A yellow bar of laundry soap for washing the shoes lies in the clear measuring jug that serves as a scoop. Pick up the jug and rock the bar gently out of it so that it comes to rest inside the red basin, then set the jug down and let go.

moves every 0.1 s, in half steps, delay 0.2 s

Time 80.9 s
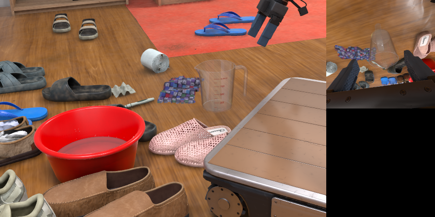C525 R571609605453588494512500401094e573536525

done
